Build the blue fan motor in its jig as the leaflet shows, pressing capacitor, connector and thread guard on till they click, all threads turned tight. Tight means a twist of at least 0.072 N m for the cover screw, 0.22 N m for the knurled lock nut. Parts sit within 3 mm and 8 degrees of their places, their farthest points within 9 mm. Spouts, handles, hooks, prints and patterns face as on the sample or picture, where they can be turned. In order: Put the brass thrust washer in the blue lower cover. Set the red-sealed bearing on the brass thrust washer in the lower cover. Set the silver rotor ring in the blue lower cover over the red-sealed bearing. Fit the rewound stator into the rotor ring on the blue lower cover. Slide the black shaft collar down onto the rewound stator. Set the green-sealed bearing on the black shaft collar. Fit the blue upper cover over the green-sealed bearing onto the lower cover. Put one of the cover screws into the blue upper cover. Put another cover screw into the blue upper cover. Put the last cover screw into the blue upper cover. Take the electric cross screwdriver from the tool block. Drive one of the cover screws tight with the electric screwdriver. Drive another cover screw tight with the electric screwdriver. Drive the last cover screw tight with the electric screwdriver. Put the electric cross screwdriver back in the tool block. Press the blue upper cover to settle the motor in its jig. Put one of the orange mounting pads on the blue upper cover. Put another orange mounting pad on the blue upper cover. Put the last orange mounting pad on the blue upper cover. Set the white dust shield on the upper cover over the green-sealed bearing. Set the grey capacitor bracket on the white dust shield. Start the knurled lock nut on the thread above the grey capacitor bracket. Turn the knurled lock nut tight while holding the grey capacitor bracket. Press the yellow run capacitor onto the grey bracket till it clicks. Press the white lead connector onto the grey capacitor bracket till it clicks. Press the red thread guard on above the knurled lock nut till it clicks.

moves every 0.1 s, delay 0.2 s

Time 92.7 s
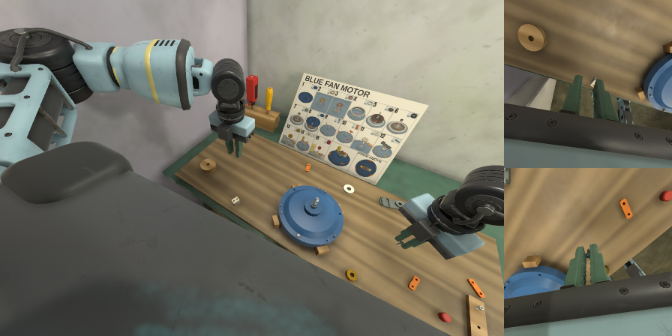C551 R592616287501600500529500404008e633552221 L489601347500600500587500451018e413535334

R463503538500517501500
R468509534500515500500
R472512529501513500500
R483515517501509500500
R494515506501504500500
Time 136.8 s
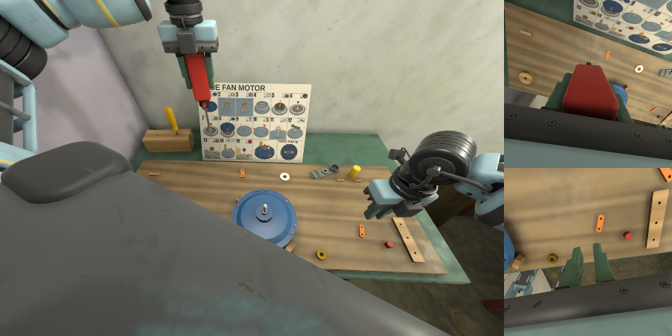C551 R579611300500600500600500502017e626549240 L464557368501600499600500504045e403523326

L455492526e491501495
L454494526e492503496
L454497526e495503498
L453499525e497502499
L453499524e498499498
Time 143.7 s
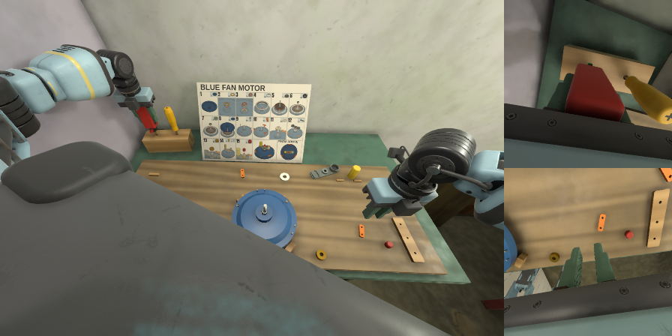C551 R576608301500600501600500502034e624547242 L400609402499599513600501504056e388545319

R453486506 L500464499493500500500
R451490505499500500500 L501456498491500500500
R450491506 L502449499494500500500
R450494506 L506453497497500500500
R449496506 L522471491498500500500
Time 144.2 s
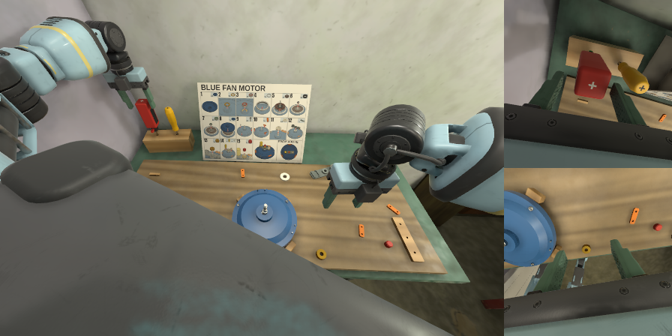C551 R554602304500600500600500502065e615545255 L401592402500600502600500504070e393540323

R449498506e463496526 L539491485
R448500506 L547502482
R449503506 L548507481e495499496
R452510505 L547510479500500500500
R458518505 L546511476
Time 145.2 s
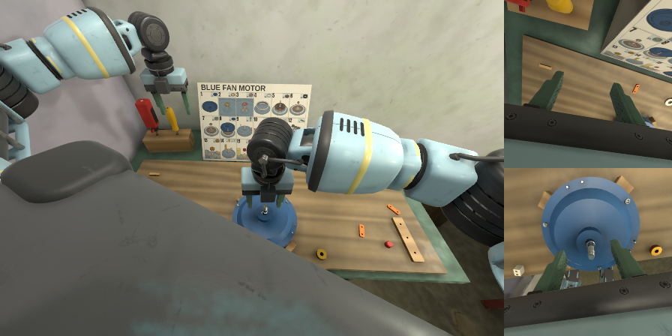C551 R511614310500600500600500502065e578551277 L444589378499600500600501504070e391538322

L537515465
L537515465
L537514466
L536513468500500500500
L533513470e517498511
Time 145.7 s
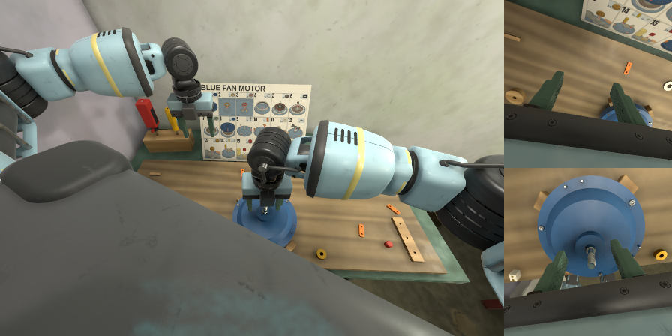C551 R511617310500600500600500502065e578553277 L465597359500600500600500504070e395538325

L526510476e515497509
L518506483e510498506
L509504492
hold
L500500500
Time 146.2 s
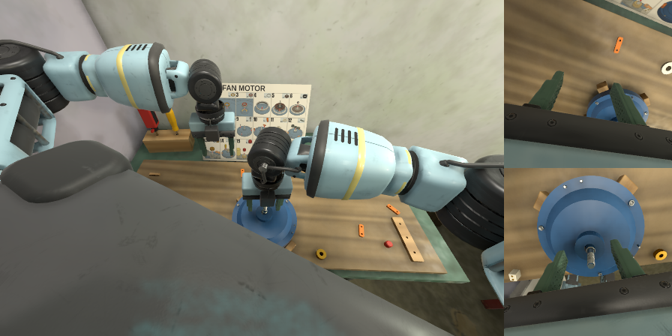C551 R511617310500600500600500502065e578553277 L477602347499600500600501504070e402538329

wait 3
L500500501
L500499502
hold
L500500500
hold
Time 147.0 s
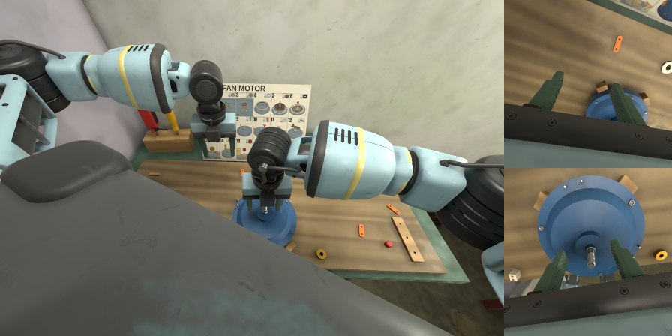C551 R511617310500600500600500502065e579553277 L477602347500600500600500504070e403538329

hold
R501508498502500498500
R502515496504500496500
R502516497
R501513499
R501508500
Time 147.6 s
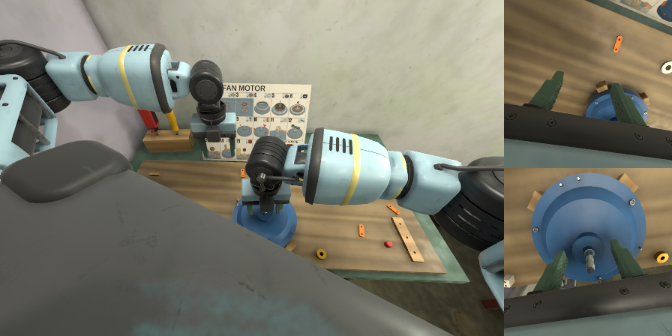C551 R511621309503600503600497502065e578553277 L477602347500600500600500504070e403538329

hold
hold
R500500500500500500460
R500500500500500500460
R500500500500500500460
R500500500500500500460
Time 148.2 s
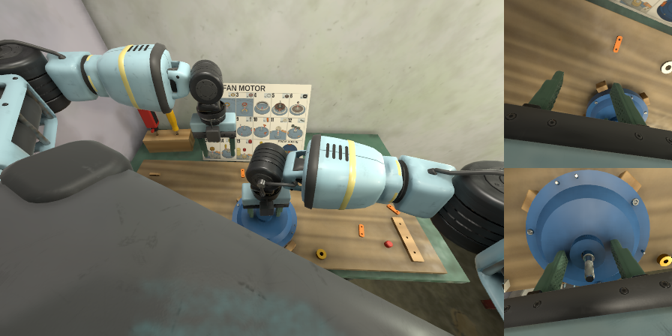C551 R512624309503600503600497502057e578555277 L477602347500600500600500504070e403538329

R500500500500500500490
R500499500500500500490
R499498499500500500490
R499498500500502500500
R500498500499504501500
R500499500498506502500
R500499501498507502500
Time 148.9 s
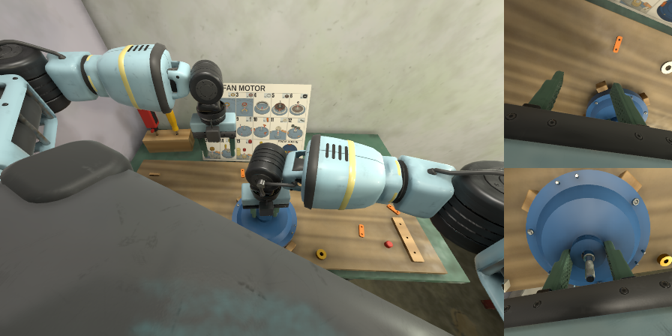C551 R511624309503600503600496502048e578555277 L477602347500600500600500504070e402538329

R501500501498507503500
R501500501499506503500
R501502501 L500500500
R501504500
R501505500
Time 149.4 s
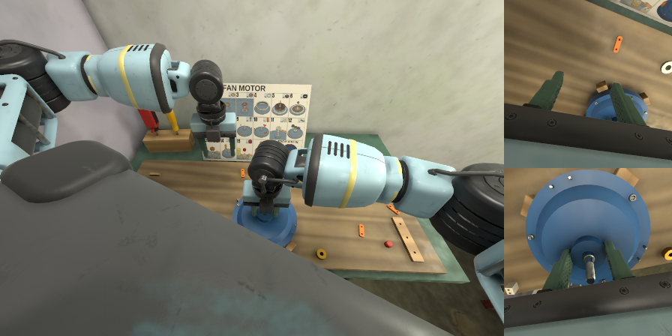C551 R512624309502600500600498492048e578556277 L477602347500600500600500504070e403538329

hold
hold
hold
R501499500
R501494500
hold
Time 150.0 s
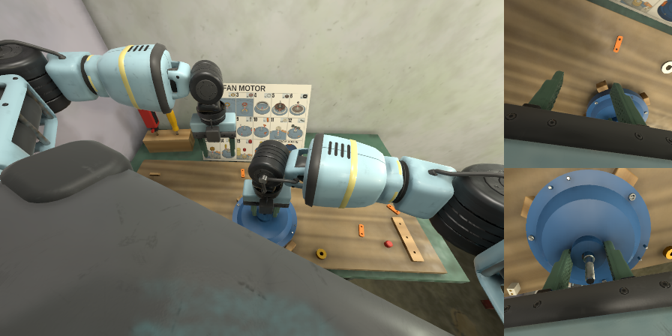C551 R512624309501600500600499491047e579556277 L477602348500600500600500504070e403538329

hold
hold
hold
R500492501
R500491501500501501500
R500491501500503501500
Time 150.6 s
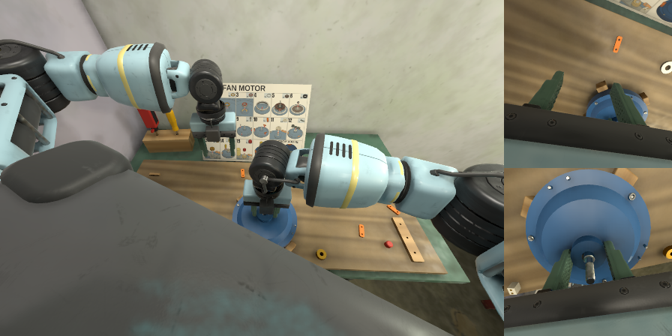C551 R512624309501600500600499491047e579556277 L477602347500600500600500504070e402538329

R500491501500506501500
R500492501501507501500
R500493501501506501500
R500493501500504501500
hold
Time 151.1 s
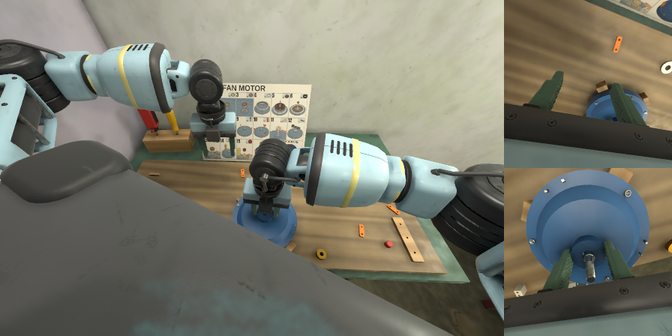C551 R512623309500600500598499482047e579556276 L477602347500600500600500504070e403538329

R500494500
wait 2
R498495499
R497496498
R496497497
R495498497
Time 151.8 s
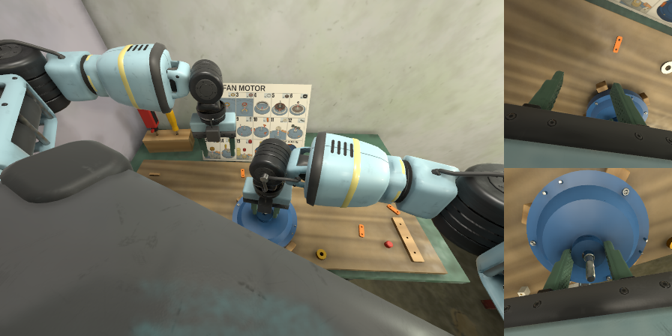C551 R512623309501600500598499480046e579556276 L477602347500600500600500504070e402538329

R495499497
R496501498
R499500499
R500501500500499501512
hold
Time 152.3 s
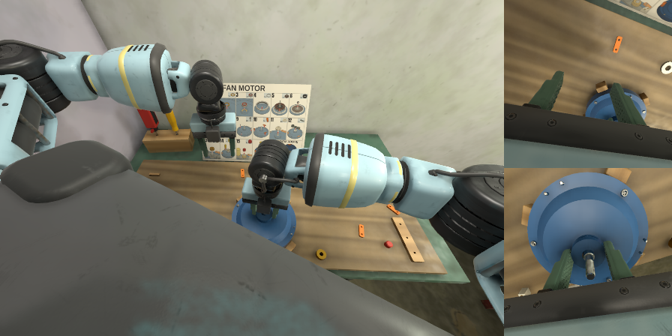C551 R511624309500600500598500479046e578556276 L477602347500600500600500504070e402538329

R501501500500500500500
hold
R501499500
R500488499
R500474500
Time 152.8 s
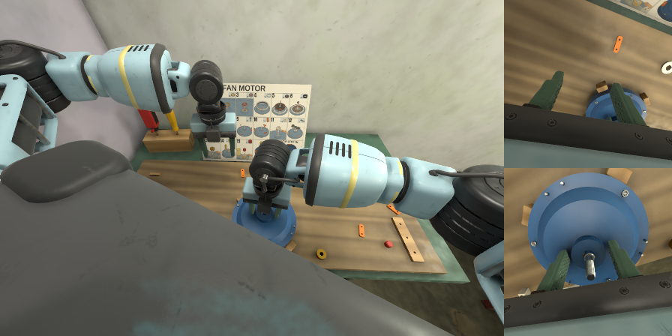C551 R511624309500600500598500479058e579557277 L477602347500600500600500504070e402538329

R501461500
R504455499500500500460
R522468497500499500460
R541489494499498500460
R547510493499498500464
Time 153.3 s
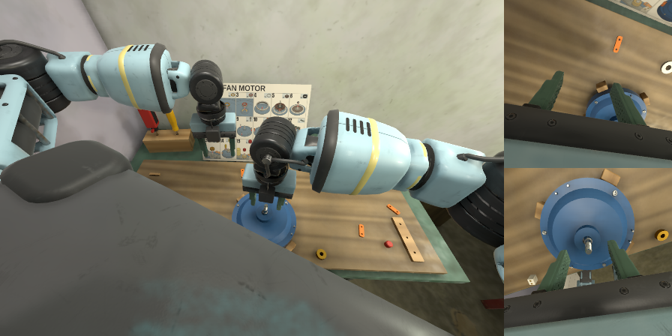C551 R512608309500600500598500479050e581548277 L477602347500600500600500504070e403538329

R544524494
R531534495500499500500
R518537497500498500500
R507531499
R502521501
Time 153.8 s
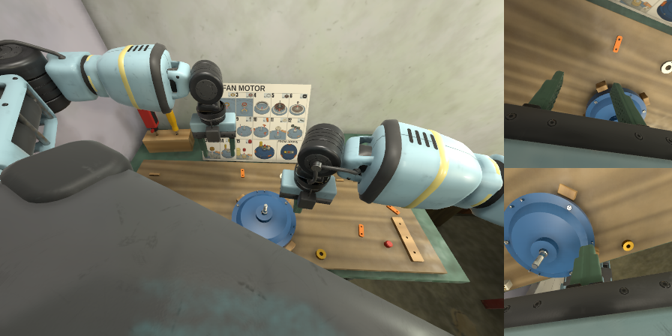C551 R534617305500600500599500483000e599554267 L477602347500600500600500504070e402538329

R500510500
hold
R500500500
hold
hold
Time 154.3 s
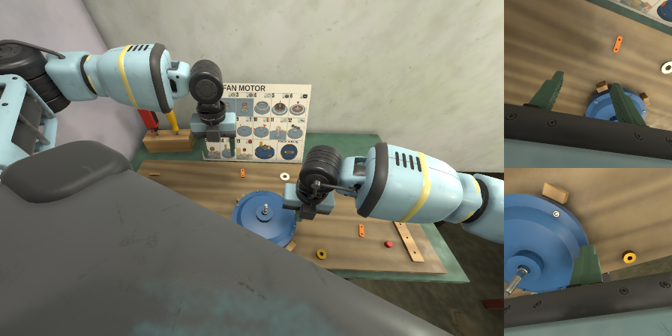C551 R535624305500600500599500484000e599557267 L477602347500600500600500504070e402538329

R499506499
R498511498
R498512499
R499511499
R499507497
R499502496
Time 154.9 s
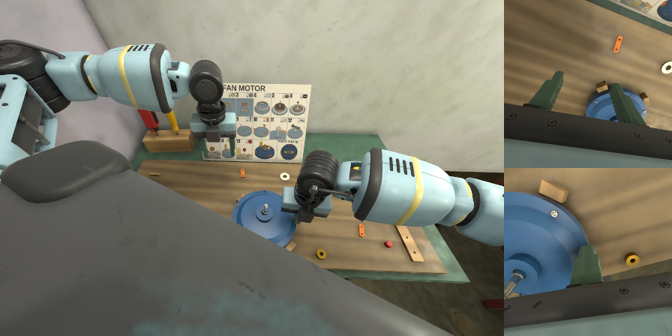C551 R535629305500600500599500484000e599560267 L477602347500600500600500504070e403538329

R498499495
R498499495
R498500496
hold
hold
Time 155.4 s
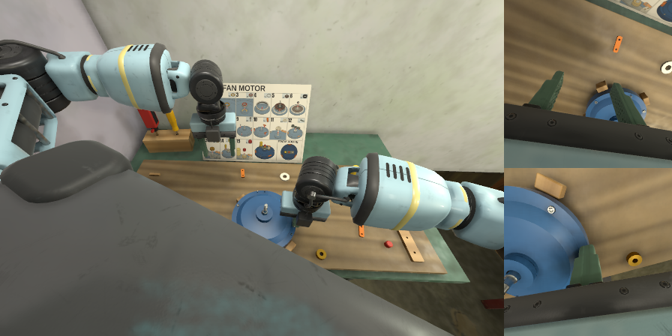C551 R534630303500600500599500483000e599560266 L477602347500600500600500504070e402538329

R498500496
R497500495
R497500494
hold
R496500495
hold
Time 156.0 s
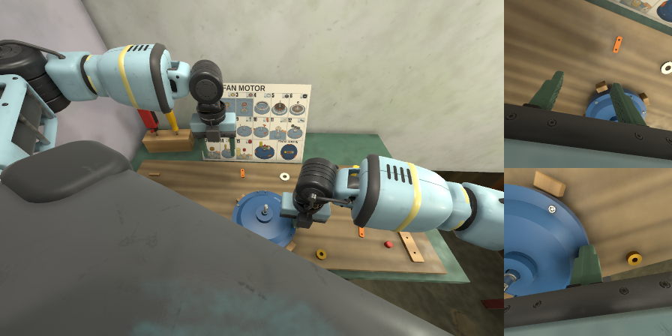C551 R534630302500600501599500483000e599560266 L477602347500600500600500504070e402538329

hold
L502495489499500500460
L505492477498500500460
L508496465498501500460
L510503455496501499460
L511508449495501499460
L511511449496501500500e513501507
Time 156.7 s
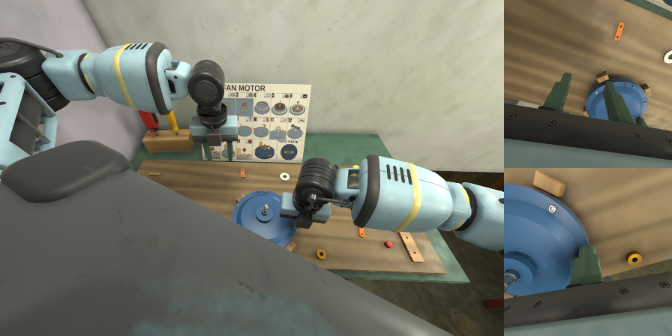C551 R534630302501600501599500483000e599560266 L479600338500600497600501503041e403537329

L511515450496501500500e517501509
L511517451495501500500
L510520452495501500500
L510523455495501499500
L507527465496500499500
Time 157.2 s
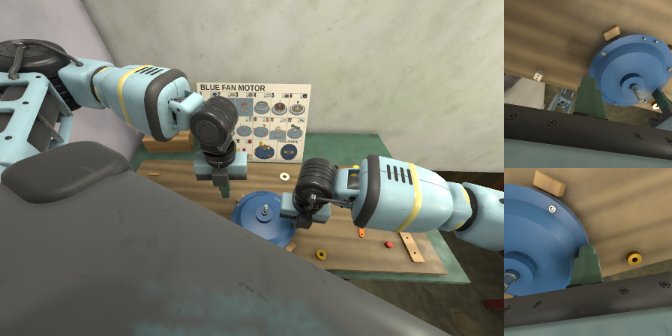C551 R534629302501600501599500483000e599560266 L485607311500599489600501501000e411538333

L504529477497500500500
L502525489
L500519497
L499510499
Le500498499
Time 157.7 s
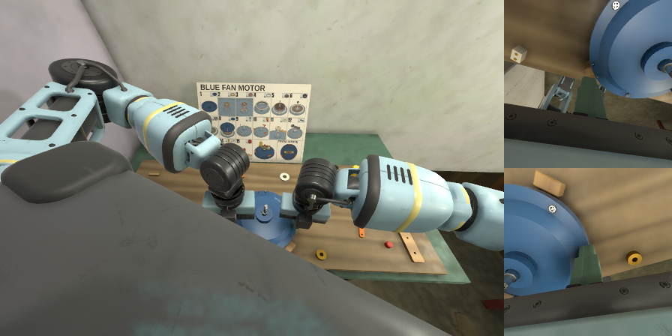C551 R534629302501600501599500483000e599560266 L489621295499598483600501500000e421548337

hold
hold
hold
hold
L500499500
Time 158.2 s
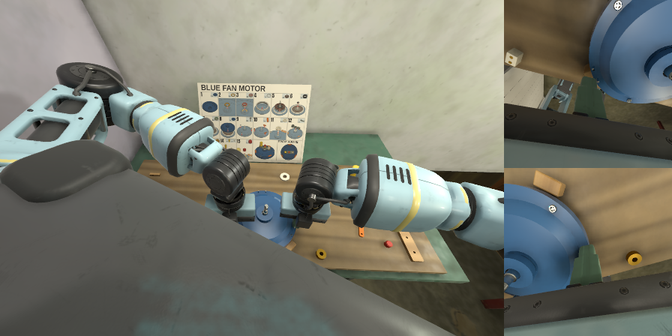C551 R534630303501600501599500483000e599560266 L489624295500598482600500501000e422549337

hold
L500503499
L499509499
L499512500
L500510501
L500506502
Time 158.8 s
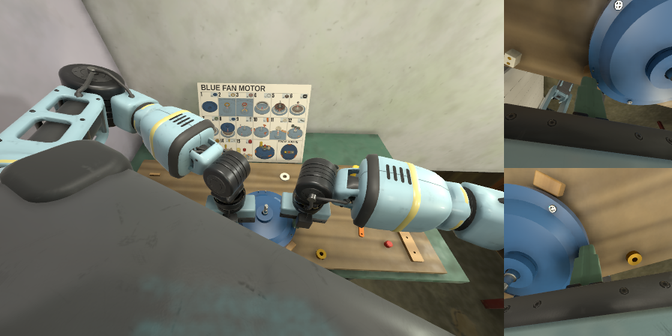C551 R534630302501600501599500483000e599560266 L489626295500598482600501500000e422550337

L499502504
R496500495 L499501506
L499501507
R497500497 L499500507
L499500506
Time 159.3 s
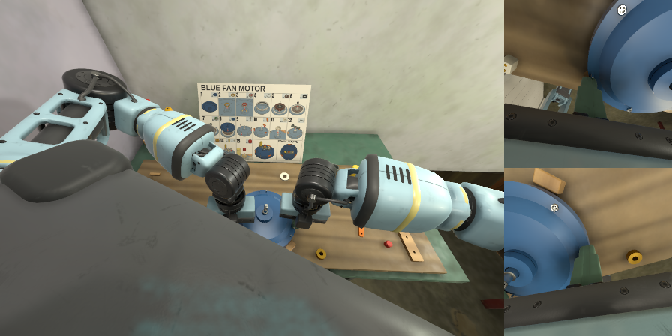C551 R534630302500600500599500483000e599560267 L489629297500598482600500500000e422552337

L499500505
hold
hold
R501500501 L499500500
R501498503 L499498498
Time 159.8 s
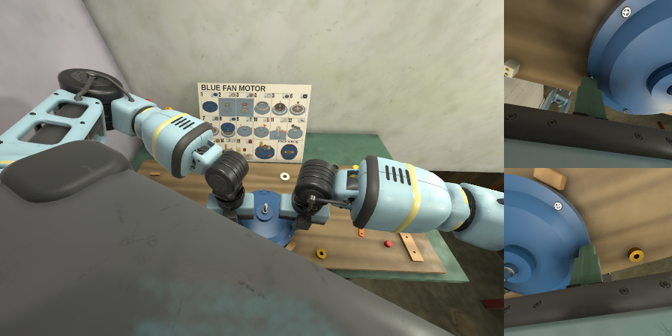C551 R533630301500600500599500484000e599560267 L488629299500598482600500500000e421551337

R501490503 L499492497500500500500
R503482500 L499484500
R515476495 L498477509501500500500
R527474490 L496474519503500500500
R540476486 L493475531504500500500e481481494
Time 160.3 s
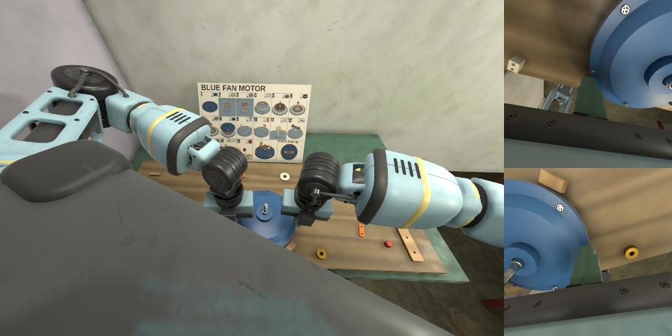C551 R535624302500600500599500484000e600558266 L488624298500598483600500501000e420550337

R547481482e538484468 L491479541504500500500e478483492
R550486481 L489483546504500500500
R550487482 L489485548504500501500
R551491481 L489490548504500501500
R552491481 L489492549505500500500
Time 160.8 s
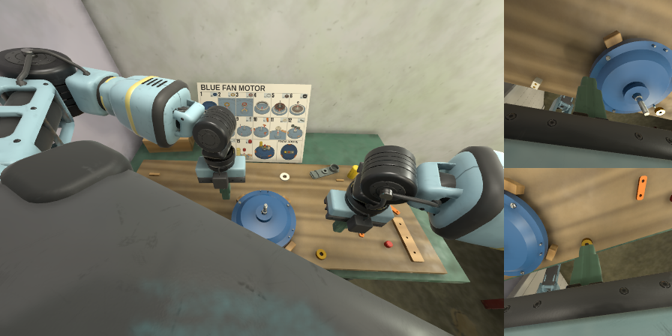C551 R561613291499600500599501484000e622548246 L483611321500600491600500501000e407541332

R551492481 L489496547505500500500
R551493481e520493452 L490499544505500500500
R552495481e516493452 L492505533
R551496481 L495509520502500501500
R551497480 L497507510502500501500
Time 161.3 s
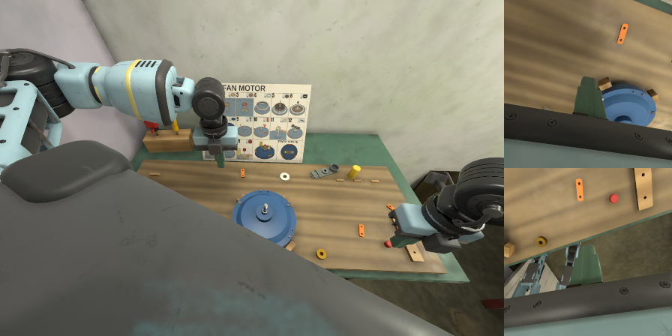C551 R589608280499600500599501484000e634545220 L477610346500600498600500501000e403541330

R552497481
R552499481
R552501480
R550504481
R546507483
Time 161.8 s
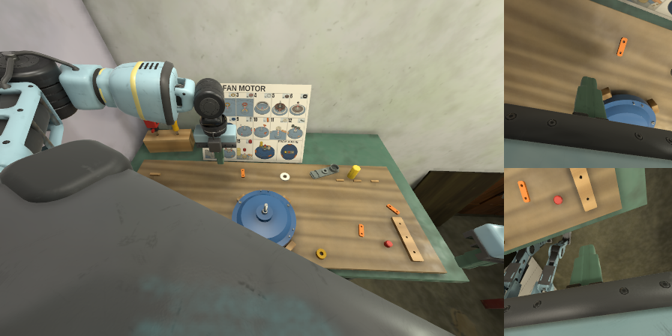C551 R617608269499600500599501484000e637546196 L477612348500600500600500501000e403541330

R534510488
R521511492
R510508496
hold
hold
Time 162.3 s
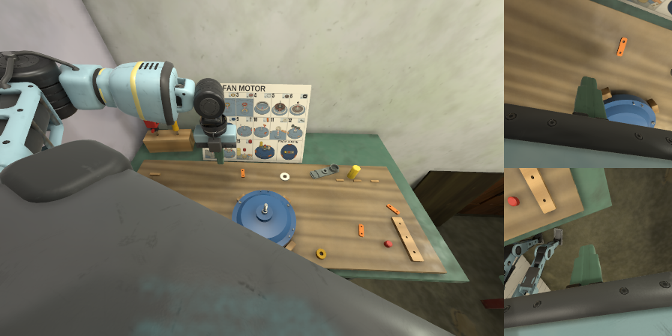C551 R633612263500600500599500484000e637548188 L477612348500600500600500501000e403541330

hold
hold
hold
R499500501
hold
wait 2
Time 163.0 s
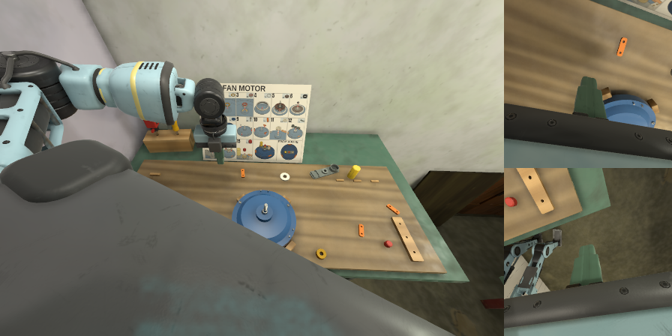C551 R633612263500600500599500484000e637548188 L477612348500600500600500501000e403541330

B500499503
B499495513
B499489527
L501500499 B499483540
B499479551
B499475560
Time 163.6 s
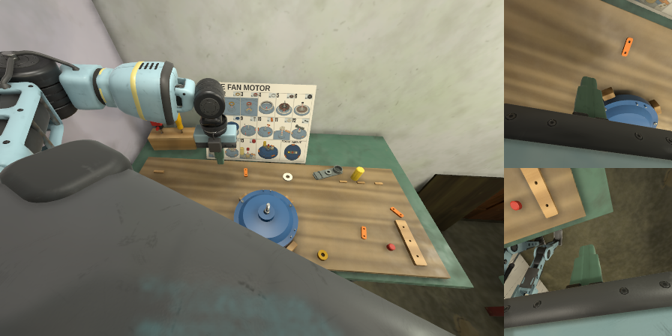C551 R633612263500600500599500484000e639548190 L477612348500600500600500501000e403541328

B499472567
B499471572
B499470574
B499471572
B499472568
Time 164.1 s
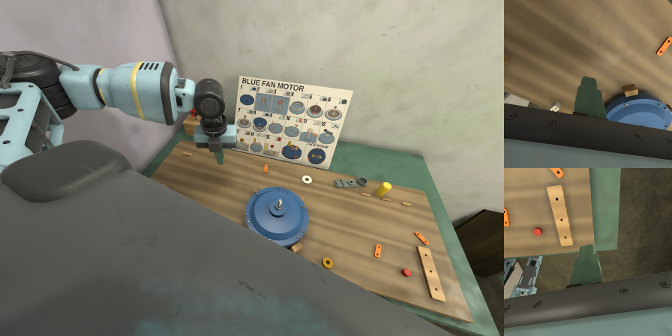C551 R633612263500600500599500484000e639548191 L477612348500600500600500501000e402541327

B499475561
B499479552
B499483541
B499489528
B499494515
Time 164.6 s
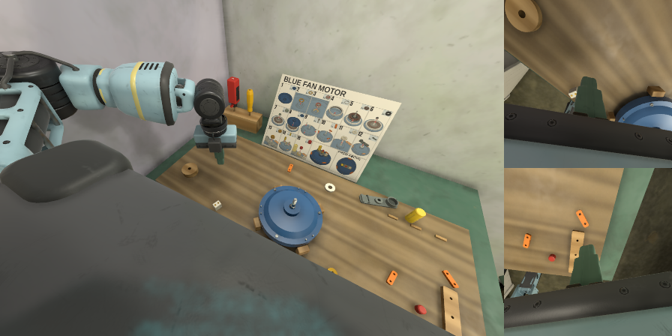C551 R633612263500600500599500484000e637548188 L477612348500600500600500501000e403541330

hold
hold
hold
hold
hold
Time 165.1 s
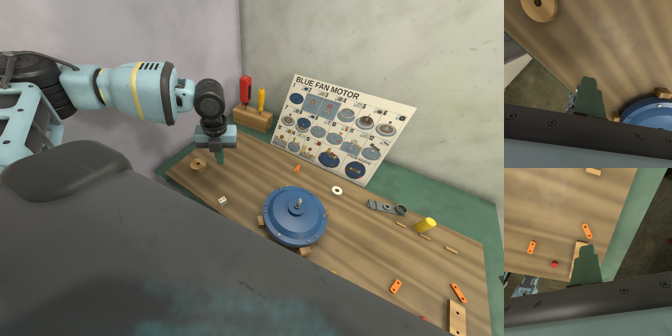C551 R633612263500600500599500484000e637548188 L477612348500600500600500501000e403541330

R500505499500506500540
R500510499500512500540
R500512499500516500540
R500511499500518500540
R500511500500518500500
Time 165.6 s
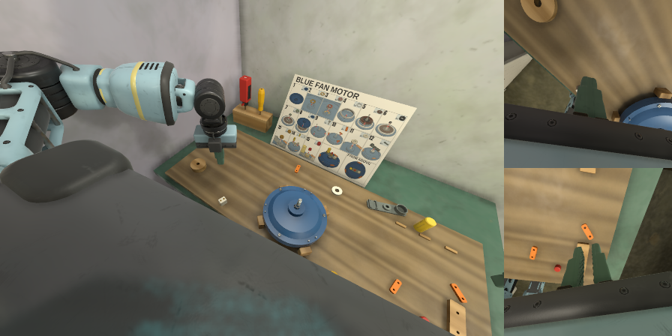C551 R633616263500600500595500468028e637549188 L477612348500600500600500501000e403541330

R499511500500518500500
R499511499500518500500
R500511499500518500500
R500511499500519500500
R500511499500519500500
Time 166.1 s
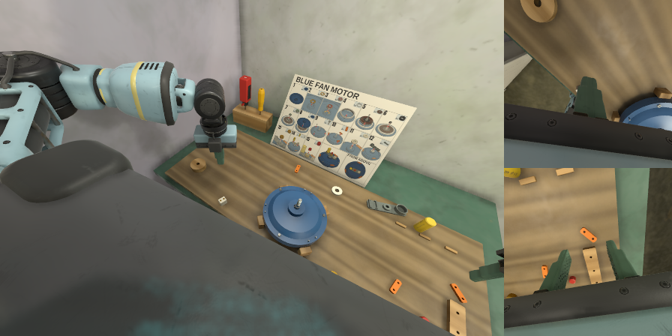C551 R633621262500600500580500440053e637550188 L477612348500600500600500501000e403541330

R500511499500518500500
R500511499500518499500
R500510499500518499500
R500511499500518500500
R500511499500518500500e500500502
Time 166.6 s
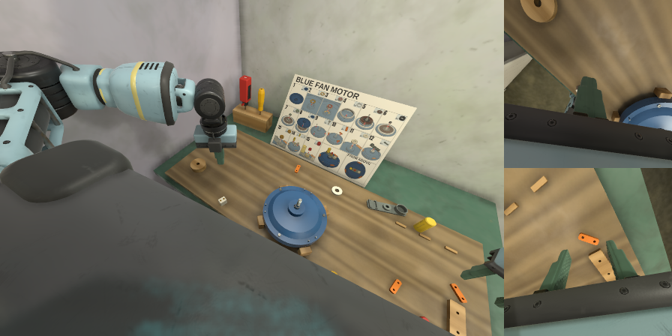C551 R633627262500600500554500416053e637552189 L477612348500600500600500501000e403541330

R500511499500518500500
R500510500500518500500
R500511499500518500500
R500511500500518500500
R499510499500517500500
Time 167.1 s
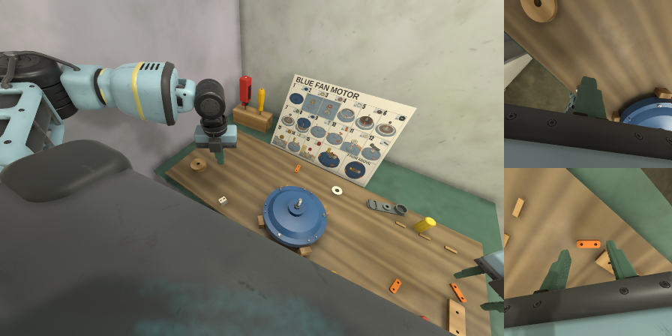C551 R633634261500600500519500402053e637554190 L477612348500600500600500501000e403541330

R499506499500511500500
R500502500
hold
hold
R499504500
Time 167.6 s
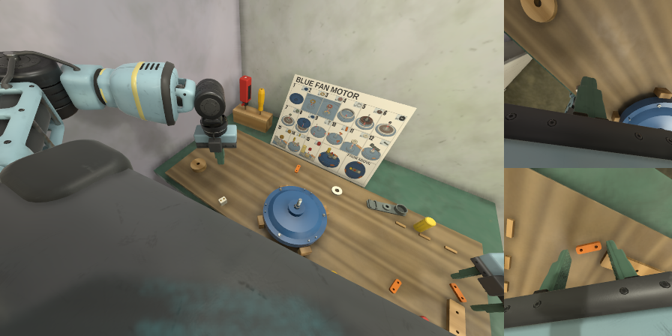C551 R633637261500600500502500400053e637555191 L477612348500600500600500501000e403541330

R499509500
R499511500
R499510500
hold
hold
R500500500
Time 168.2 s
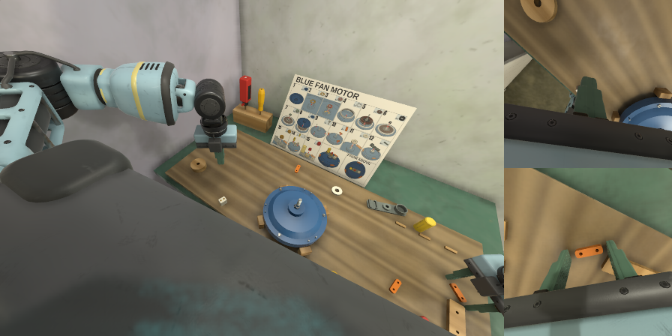C551 R632641261500600500502500400053e637557192 L477612348500600500600500501000e403541330

R500500500500500500482
hold
hold
hold
hold
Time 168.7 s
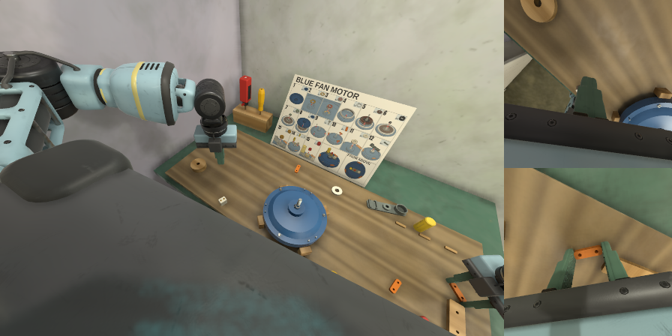C551 R633641261500600500502500400039e637557192 L477612348500600500600500501000e403541330

hold
R498492502500499500500
R494483505500497500500
R484478512500494500500
R474478520500491500500
R467479527500489500500e501495528
R463482529500489500500e500495534
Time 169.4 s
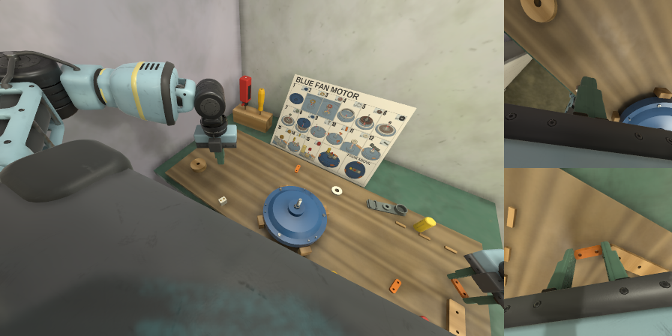C551 R628634265500600500509500400039e637555195 L477612348500600500600500501000e403541330

R462485531500488500500
R460487531500488500500
R460488531500489500500
R460489532500488501500
R461491532500488501500
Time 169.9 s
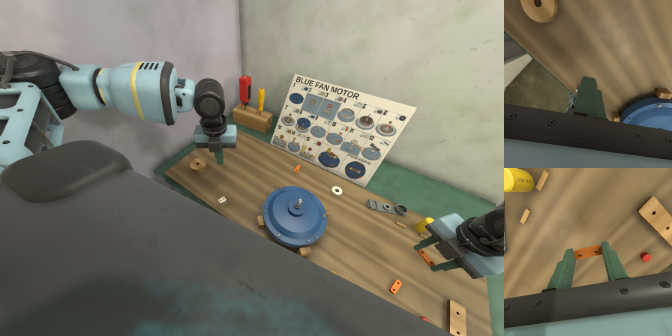C551 R609626280500600500529500404039e636554211 L477612348499600500600501501000e403541330

R461492532500489500500e484497543
R459492532501488500500e481496544
R459493532501488500500
R460495531500489500500
R460494532500489500500
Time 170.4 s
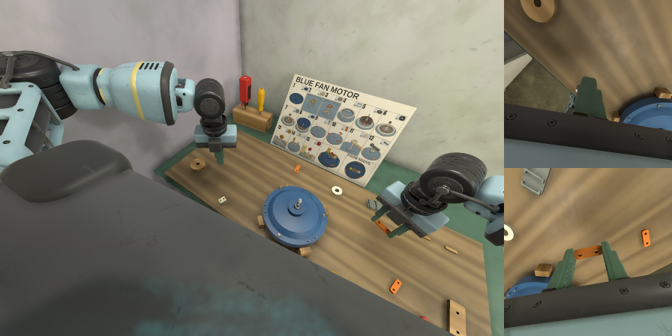C551 R587620298500600500549500413039e628553236 L477612348500600500600500501000e403541330

R460496532500488500500
R460497532501488500500
R459499532501488501500
R460502531501488501500
R465506528501490500500
